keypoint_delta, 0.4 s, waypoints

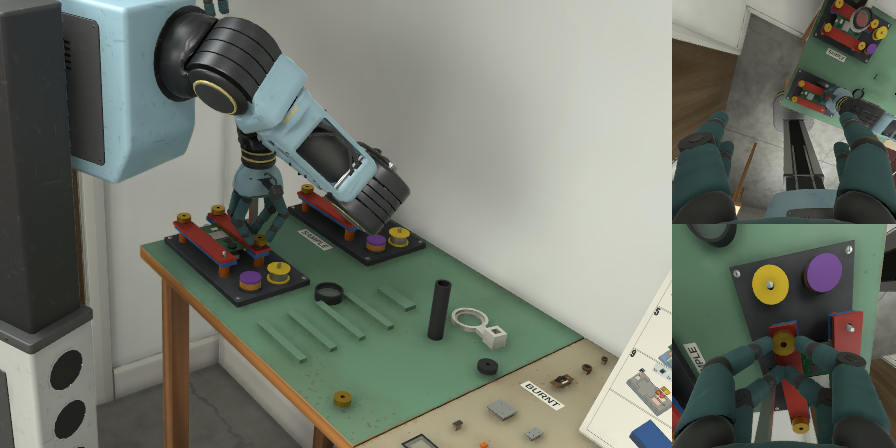R -87 690 1319, 0 100 0, -89 0 -46, 18, tips 18 -17 130, 19 17 130, -19 5 130, -19 -5 130. L -232 321 1450, 0 100 0, 86 0 -50, 112, tips 19 66 131, 19 -66 131, -19 -66 131, -19 66 131. Base. Camera 759, 4 45 89, 100 -8 0

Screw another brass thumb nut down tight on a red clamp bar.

R516501500487499474512499528t500518493i500470484m500473482r500527481 L500500500 B500500500
